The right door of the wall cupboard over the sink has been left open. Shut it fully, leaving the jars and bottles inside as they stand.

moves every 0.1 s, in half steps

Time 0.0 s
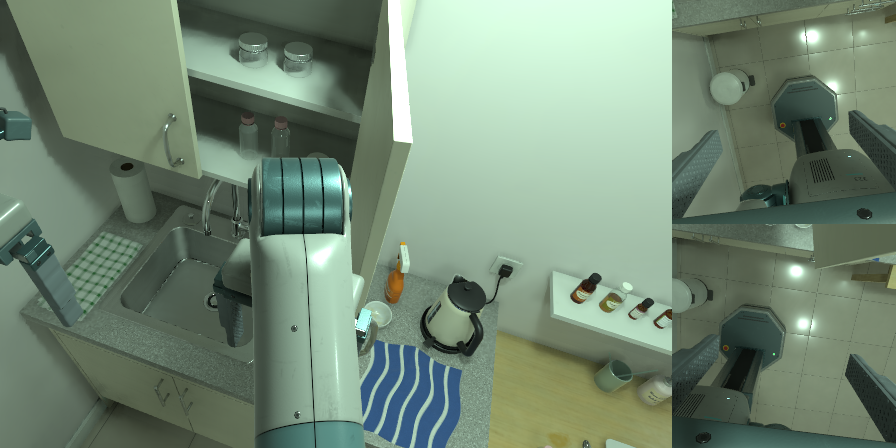C548 R498632309500600500596500471128e504607235 L417627320500600500596500471128e363602270

R498498496500500500460 L498498496
R510502500505500504460
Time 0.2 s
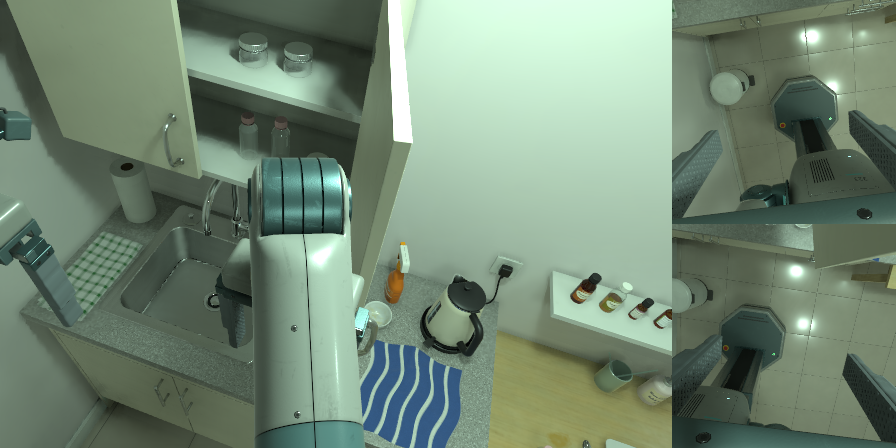C548 R498632309500600500596500471107e504607235 L417627320500600500596500471128e363602270

R526506506510502510460e551516497
R553512507515504520460e600532487
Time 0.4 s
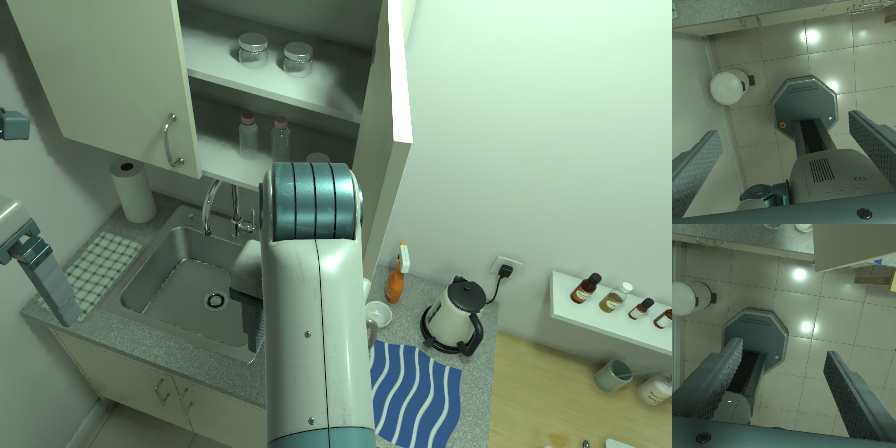C548 R500632310497600503595503470068e507607235 L416627320500600500596500471128e363602270

R582518503522506527460e644554476
R601520501527506534460e670574469
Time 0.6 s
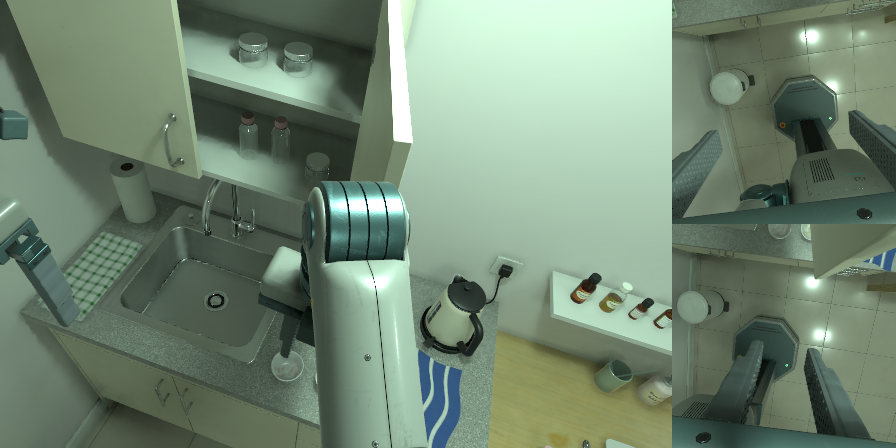C548 R506634311490599509594512469028e516610233 L416627320500600500596500471128e363602270

R610520500530506536460e676592469
R607518506531506538486e661602477
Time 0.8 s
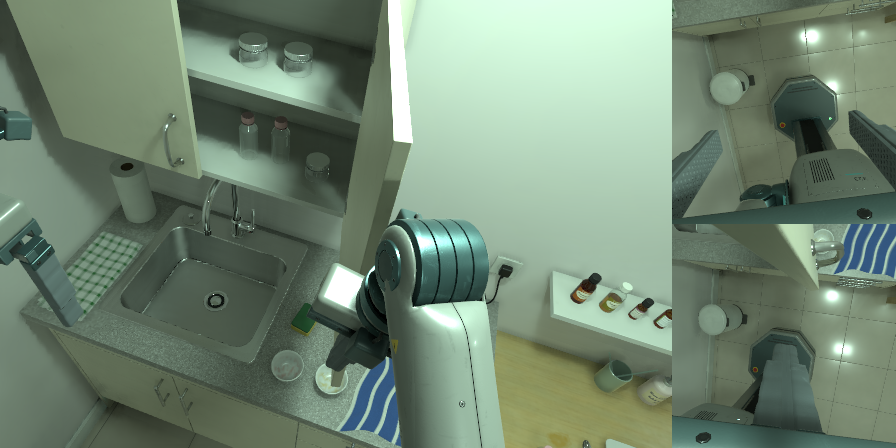C548 R515636311480597517592524469000e530617230 L417627320500600500596500471128e363602270

R599516520533508536500e639602485
R584516542531508535500
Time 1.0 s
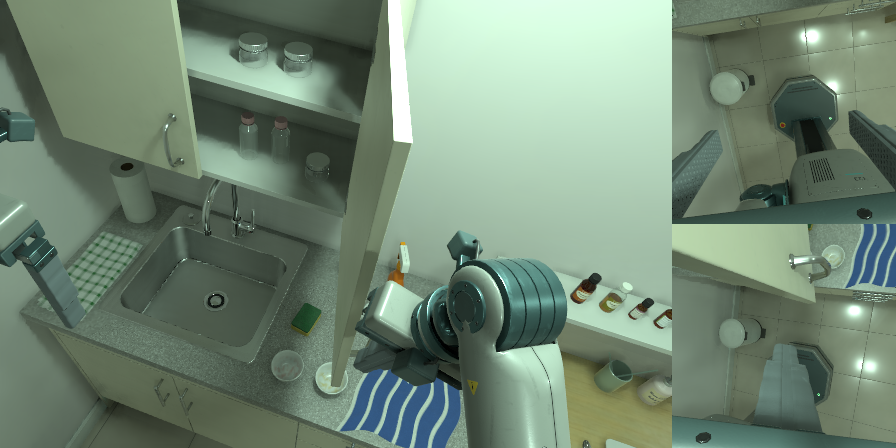C548 R524637312471592526588536470000e542625228 L418627320500600500596500471128e363602270

R570514566531508535500 L490500500
R556514590528506535500
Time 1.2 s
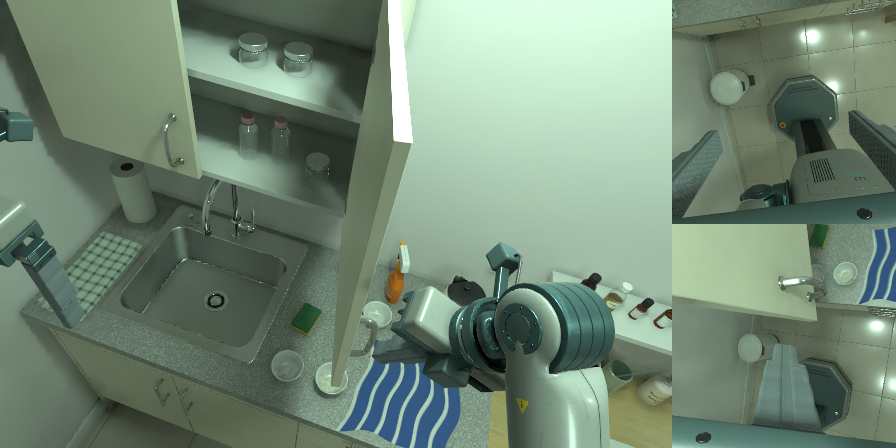C548 R529638318463587534584547472000e550631228 L417627320500600500596500471128e363602270

R543514610528506535500e540558542
R529518625528506532500e528550555
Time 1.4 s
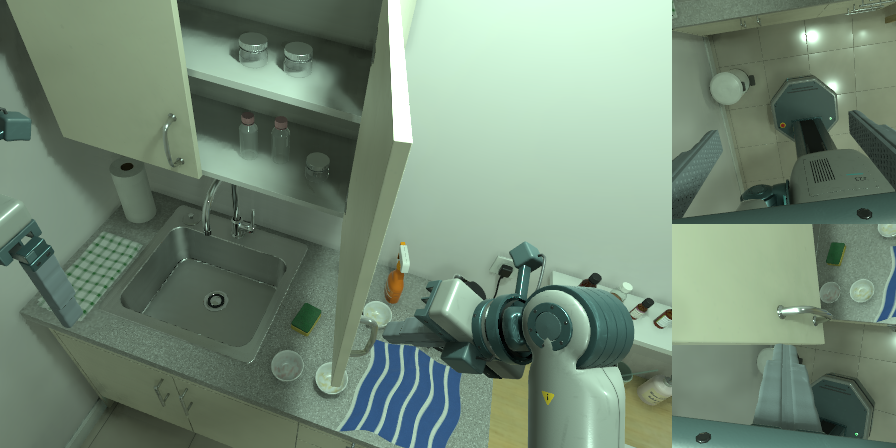C548 R533640327456580540579556475000e553636231 L417627320500600500596500471128e362602270

R518520632528506530500e518546561
R507524633526506528500e513546567
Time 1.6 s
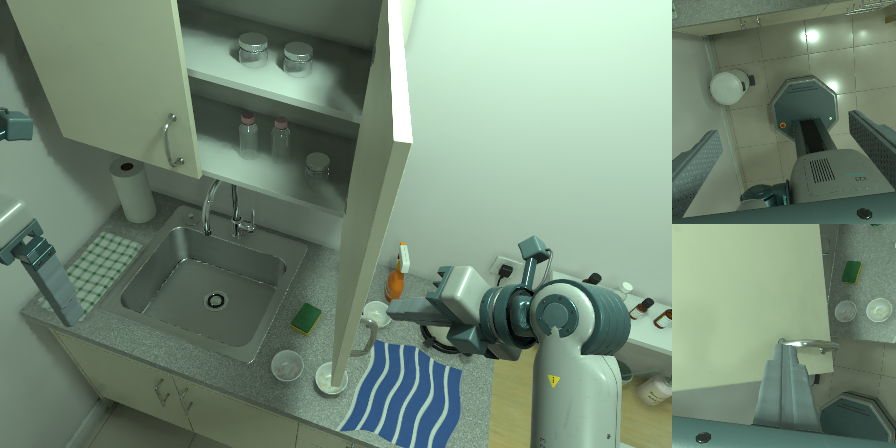C548 R535641337450573547573564478000e555640236 L417627320500600500596500471128e362602270

R499526632524506527500e511548570
R494534630523506526500e511552570
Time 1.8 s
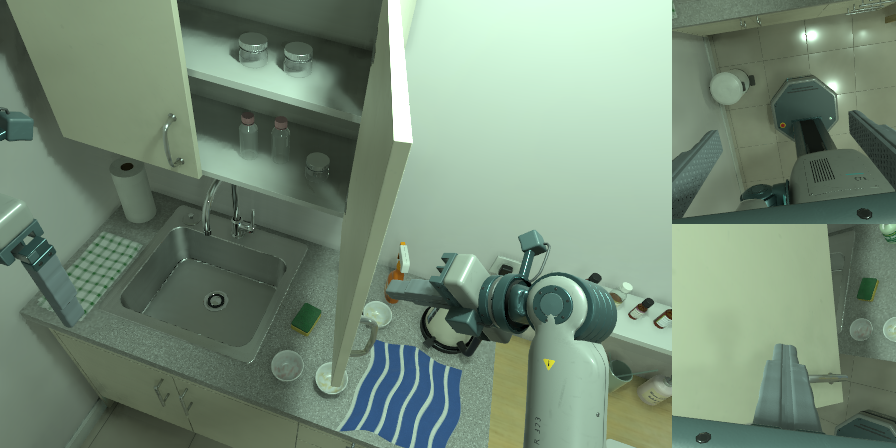C548 R535644348446566552568571481000e556643241 L417627320500600500596500471128e363602269

R490542628523506526500e513558567
R493548612521506522500e515558555
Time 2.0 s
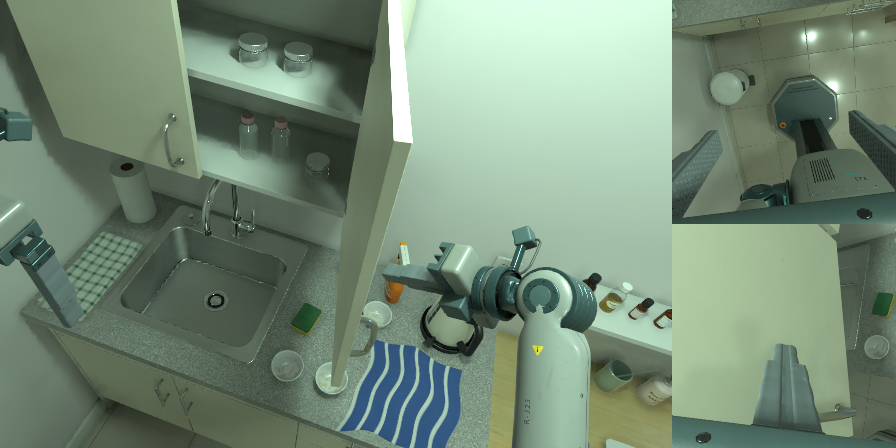C548 R535647358442559556563576484000e557647246 L417627320500600500596500471128e362602269

R493548592519506521500e519556543
R496536560514504514500
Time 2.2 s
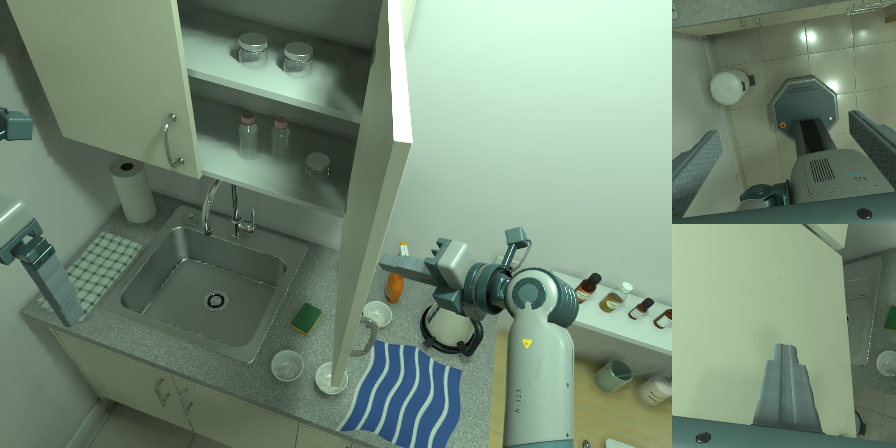C548 R535651366440553559558580487000e558652250 L417627320500600500596500471128e362602269

R495520532
hold
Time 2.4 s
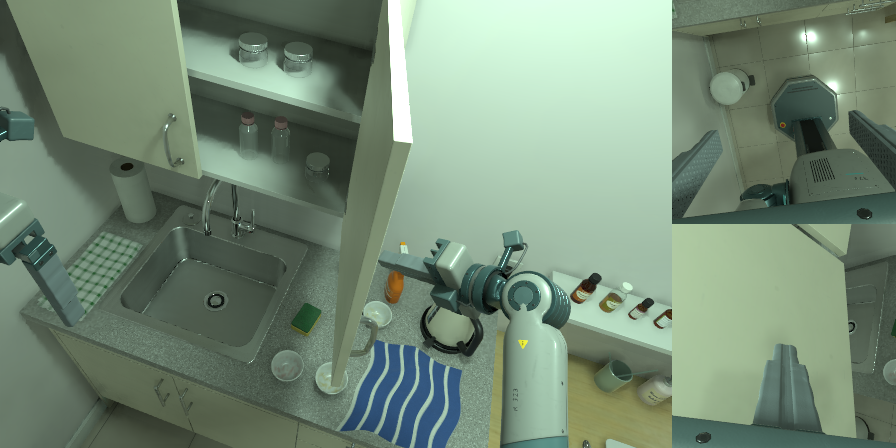C548 R535653368439551561557582489000e559654251 L417627320500600500596500471128e362602269

hold
hold
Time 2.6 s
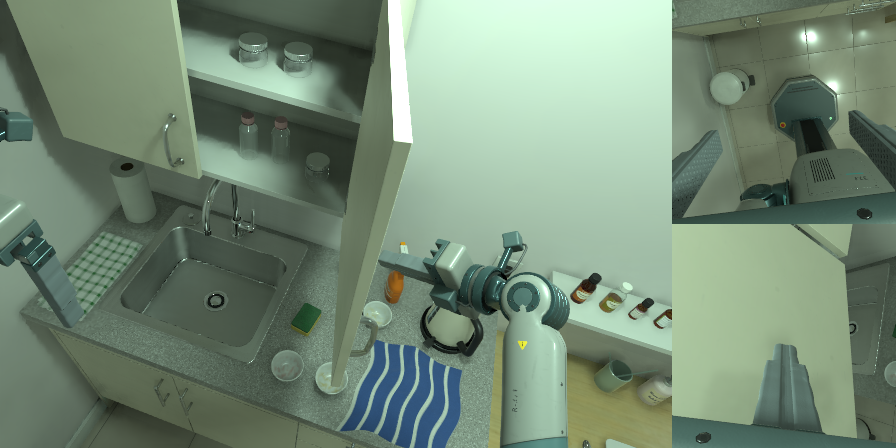C548 R535653368439550561556582489000e559655251 L417627320500600500596500471128e362602269

hold
hold
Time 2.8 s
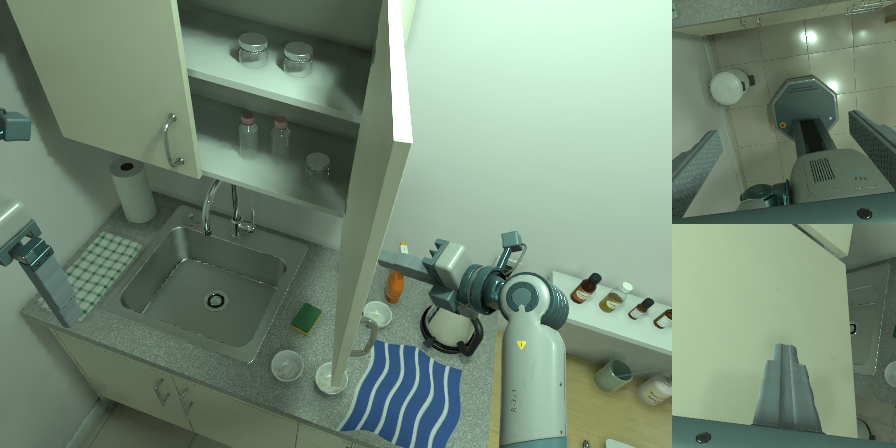C548 R535653368439550561556582489000e559655251 L417627320500600500596500471128e362602269

hold
hold
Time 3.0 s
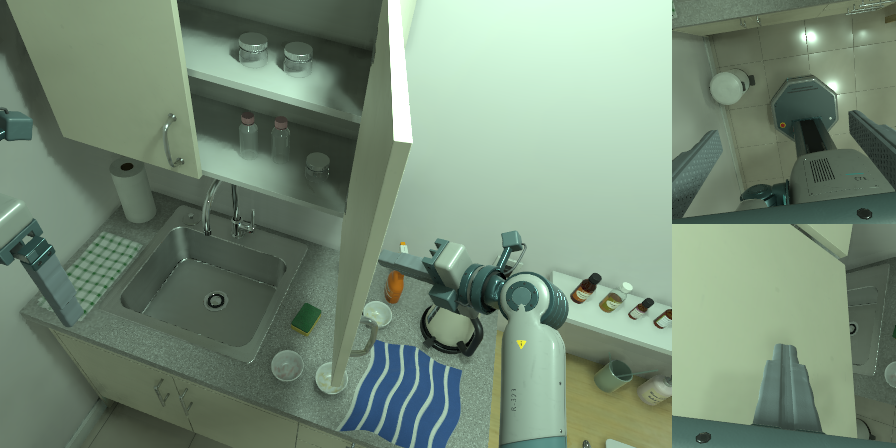C548 R535653369439550561556582489000e559655251 L417627320500600500596500471128e362602269

R494496495
hold
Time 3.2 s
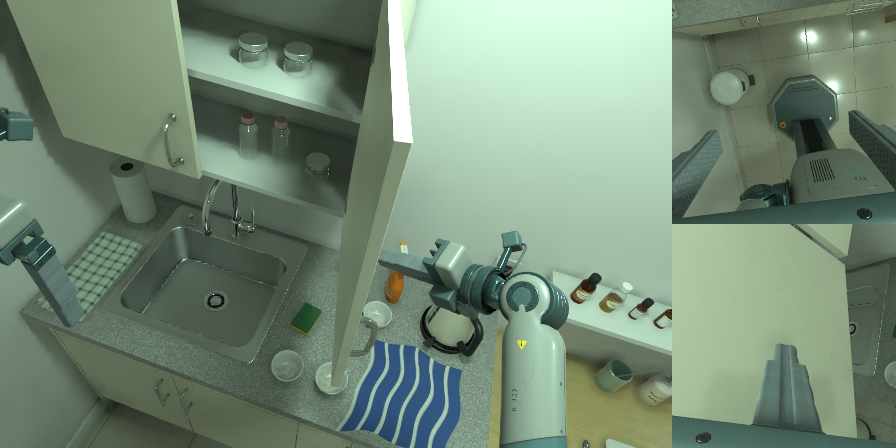C548 R535653368439550561556582489000e559655251 L417627320500600500596500471128e362602269

hold
hold
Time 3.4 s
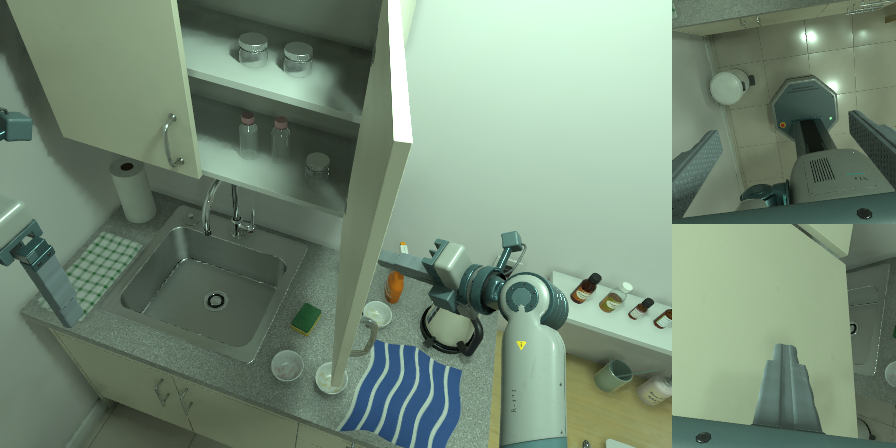C548 R534653368439550561556582489000e560655251 L417627320500600500596500471128e362602269

R494498498
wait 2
R477498497505502497500
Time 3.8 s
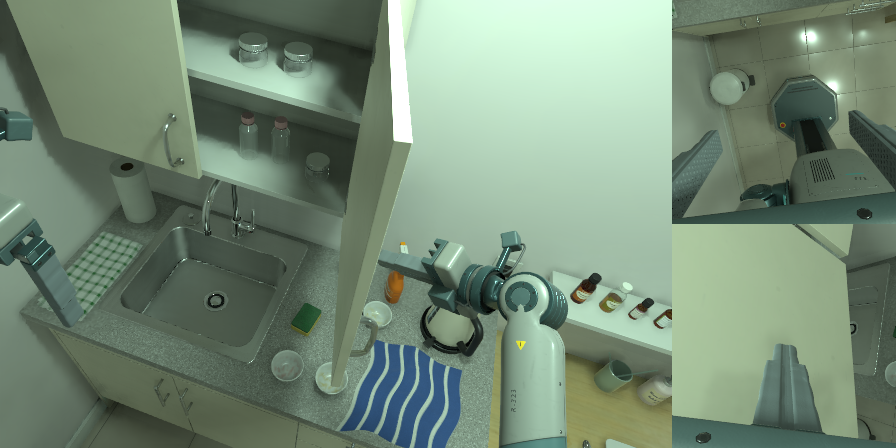C548 R534653368439550561556582489000e560655251 L417627320500600500596500471128e362602269

R458496495509506492500
R440496496516508487500
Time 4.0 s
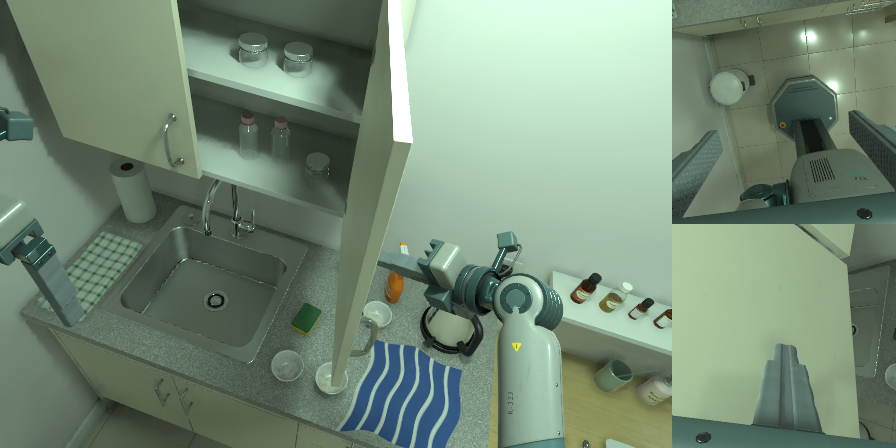C548 R532653369440550563557581490000e560654249 L417627320500600500596500471128e362602269

R430496495518510484500 L495498496
R419498499519512479500e498472460
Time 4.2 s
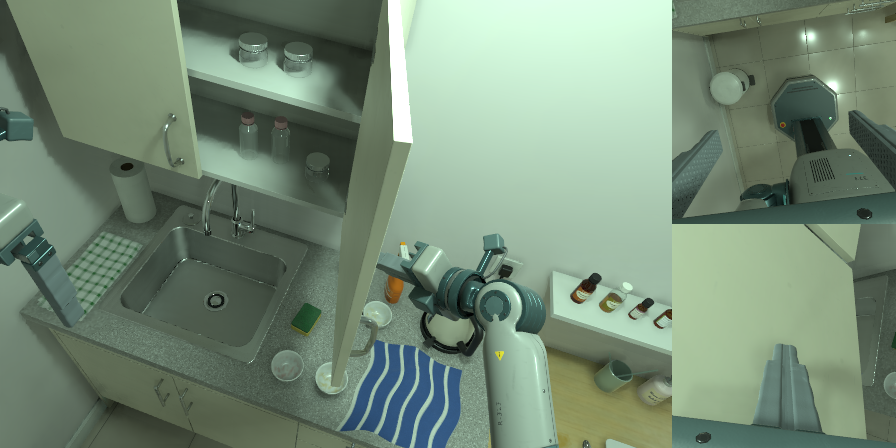C548 R527653368444549567561579492000e561653245 L417627320500600500596500471128e362602269

R408498506519512477500e485458468
R391498515516512474500
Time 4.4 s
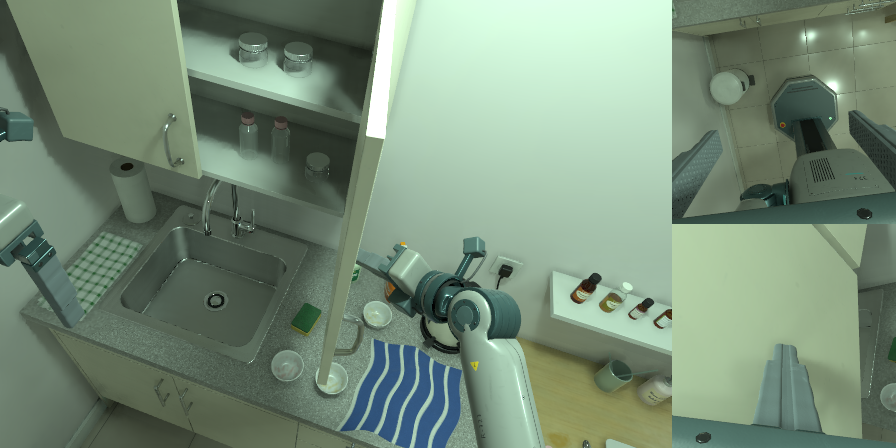C548 R521653369450549571565576494000e561650242 L417627320500600500596500471128e363602269

R380498525514510476500
R376498534511510476500
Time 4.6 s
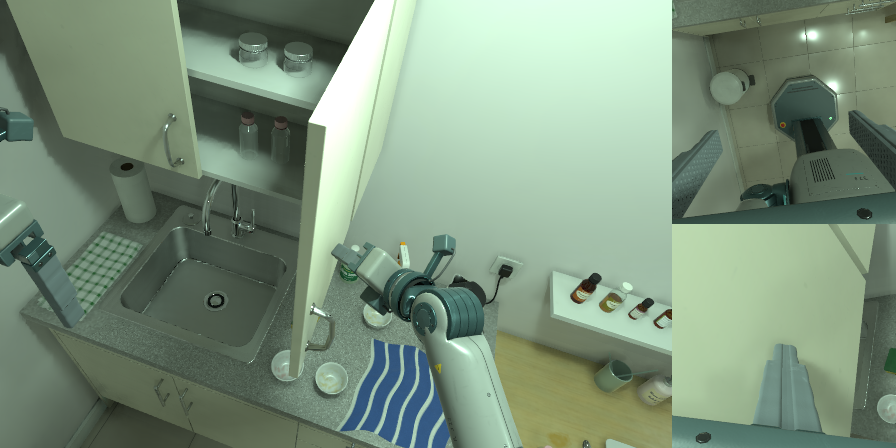C548 R513653371456550575570571494000e558646241 L417627320500600500596500471128e363602270

R377498543511510476500e424424529
R382498552511512476500e405416537
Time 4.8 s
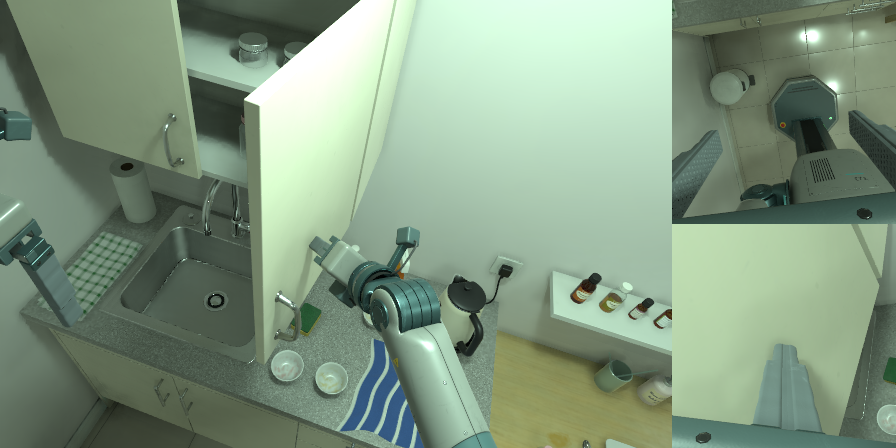C548 R503653374461550577574567494000e552640243 L417627320500600500596500471128e363602270

R387498561516512474500e397422546
R393498571516512474500e393434558
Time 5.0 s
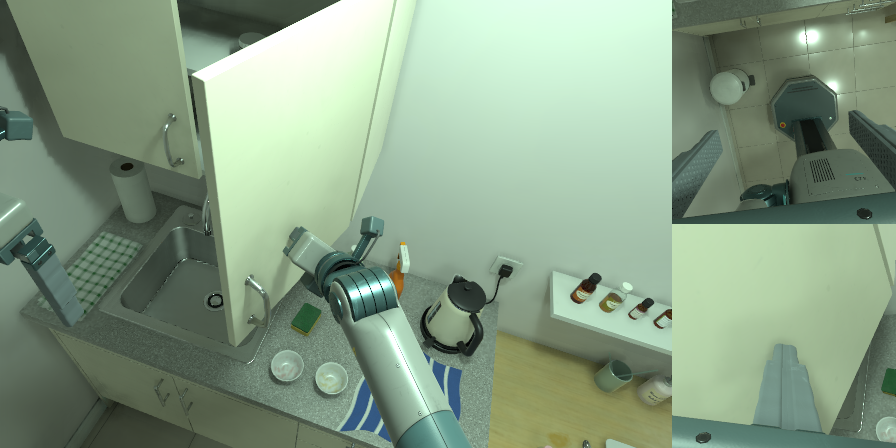C548 R494653379467550580579562494000e545633246 L417627320500600500596500471128e363602270

R398496580517512472500e393452571
R406498589517514472500e393468581
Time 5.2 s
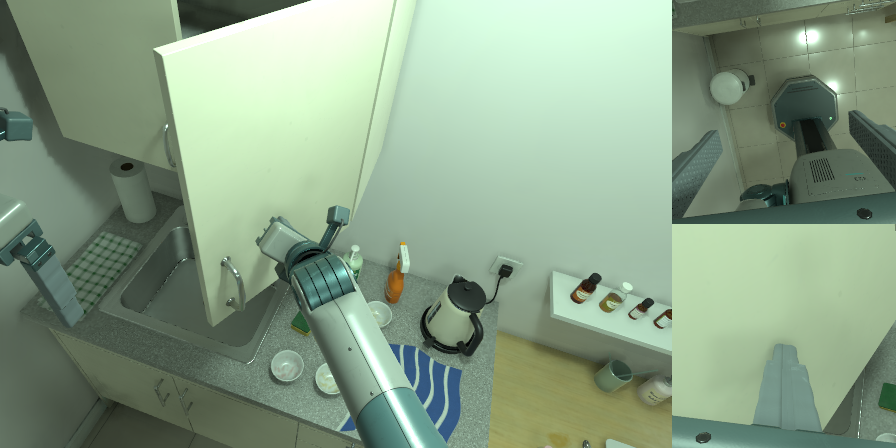C548 R487653385474549583583556493000e536628250 L417627320500600500596500471128e363602269

R412498598518514474500e393482589
R421498606519512477500e400500597
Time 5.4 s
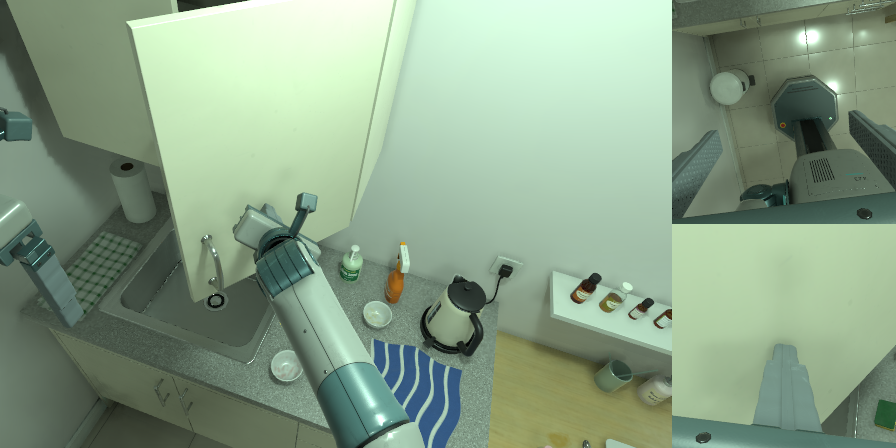C548 R480653393481547586586550492000e528626257 L417627320500600500596500471128e363602270

R429498612520512478500e397508597
R442498618521510481500e404524602
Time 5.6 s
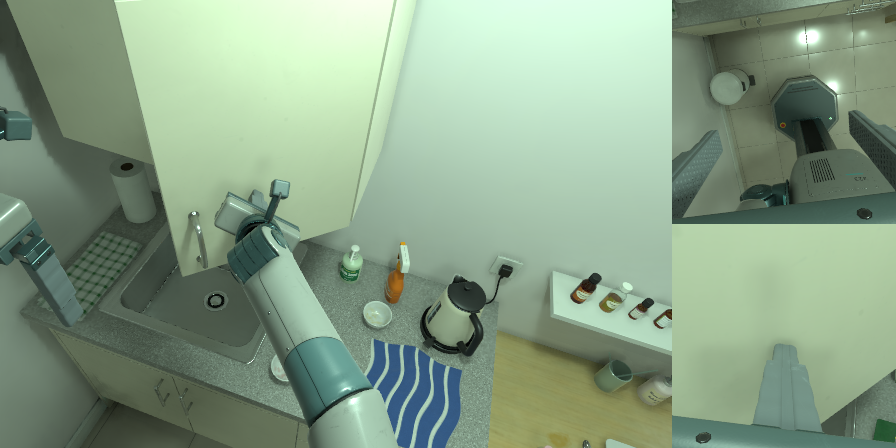C548 R474653402486544589589545492000e520626264 L417627320500600500596500471128e363602270

R453496621522510482500e408538603
R467498619524510483500e419552602
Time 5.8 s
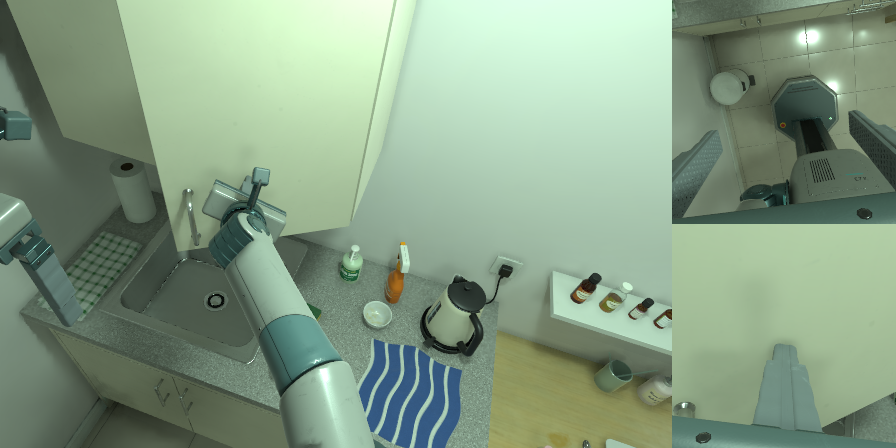C548 R470653411491539591591540492000e513628272 L417627320500600500596500471128e363602269

R478498615524510483500e432564599
R491498605524510486500e440564588
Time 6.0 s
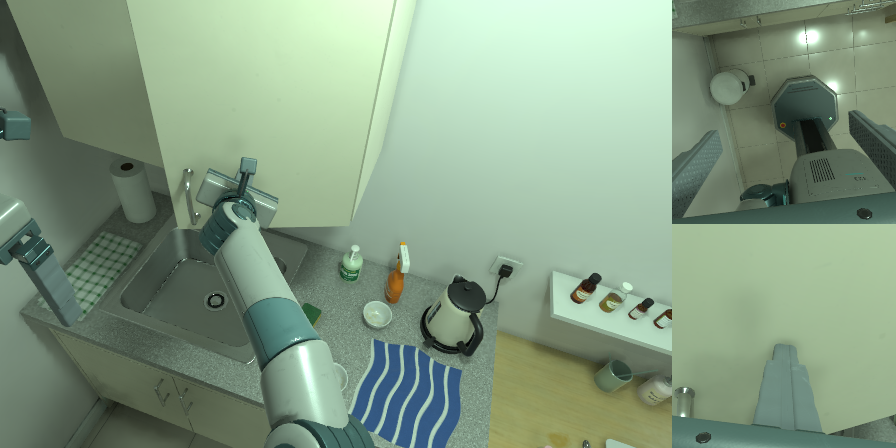C548 R468653421495534594593536492000e507632280 L416627320500600500596500471128e363602269

R500498597522510489500
R507496582520508491500
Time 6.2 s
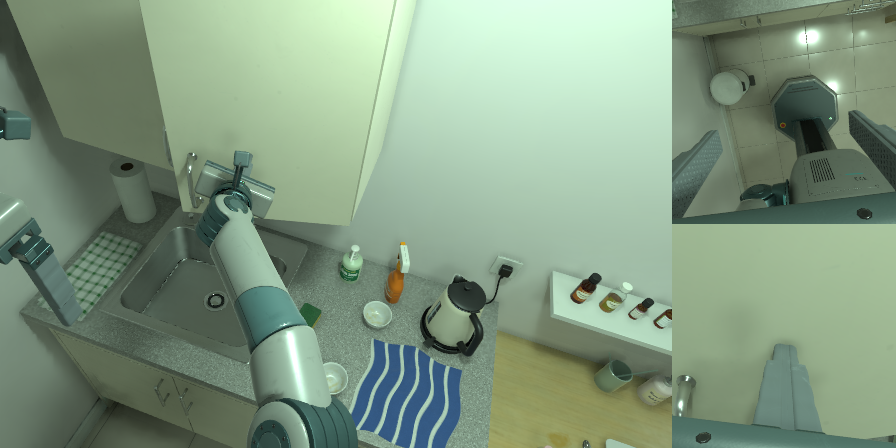C548 R467653429498529596594533492000e502637286 L416627320500600500596500471128e363602269

R511496570517506491500
R512496558516506492500e470556550
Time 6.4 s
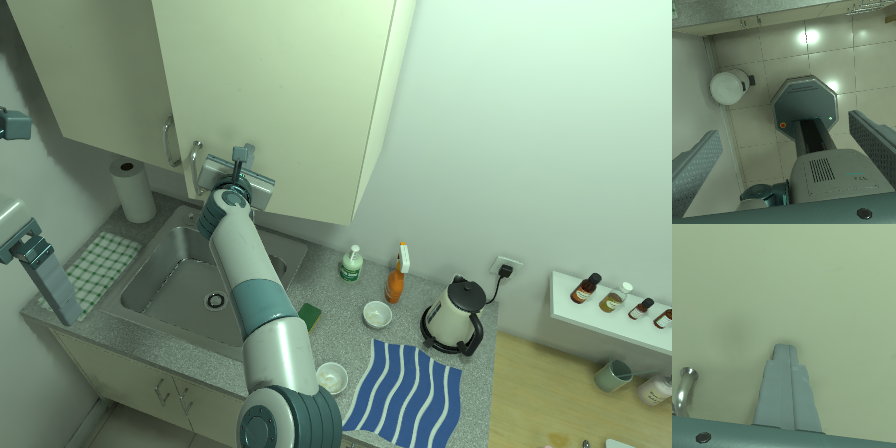C548 R468653435500525597595531491000e499641290 L416627320500600500596500471128e363602269

R511496547515504494500e481556546
R511498537511504496500
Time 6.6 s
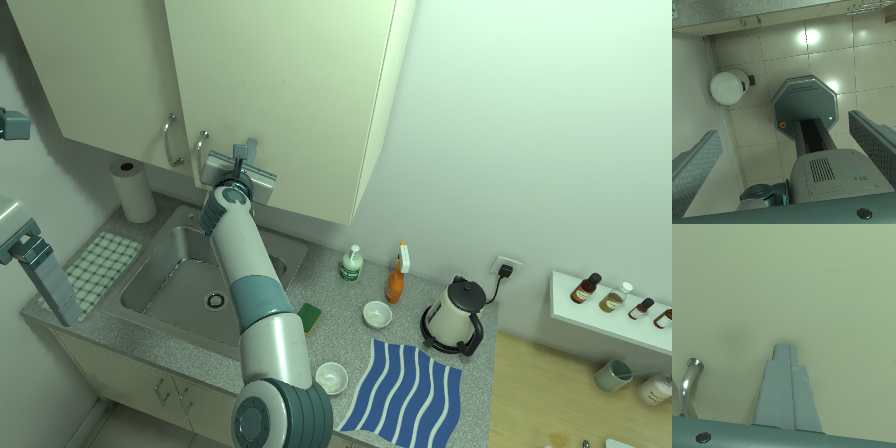C548 R468653440502521598595530492000e497645294 L416627320500600500596500471128e363602269

R510498526510504497500
hold
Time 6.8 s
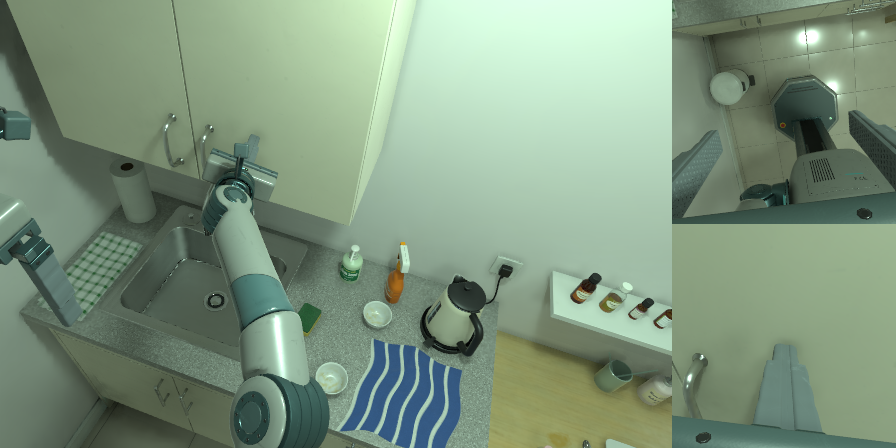C548 R469653443503519598595529491000e496647296 L416627320500600500596500471128e363602269

R505498504
hold
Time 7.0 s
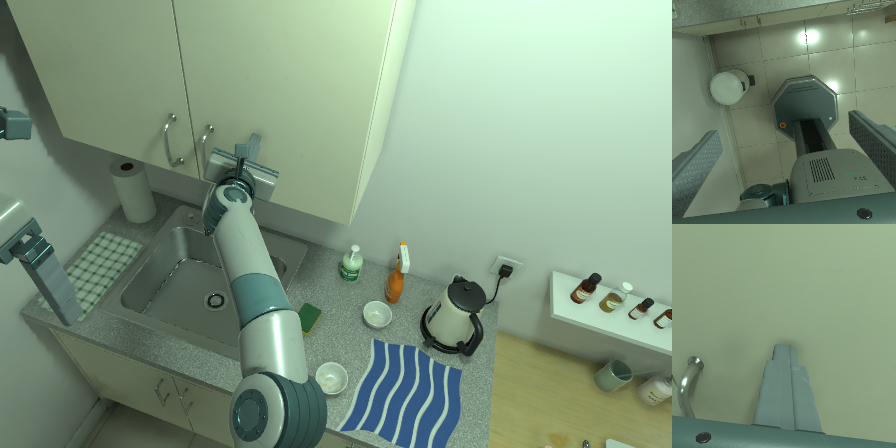C548 R470653444504517598595529491000e496648297 L416627320500600500596500471128e363602269

hold
hold
